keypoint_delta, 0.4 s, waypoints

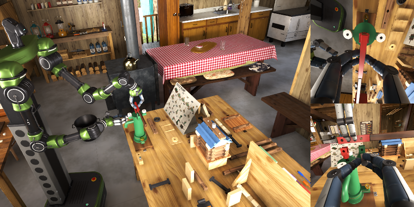R -269 883 1231, 95 0 32, 32 0 -95, 4, tips 0 -10 145, 12 9 146, -12 12 146. L -185 833 1294, -4 100 -5, 95 5 31, 6, tips 0 11 144, 12 -11 146, -12 -11 146. Base. Camera 1190, -4 54 84, 100 7 0

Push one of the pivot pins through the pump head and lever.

R500500500502500495499500504t500507498i500496499m500491496 L500500502494499497505500500t500478489i500522489m500524486 B500500500
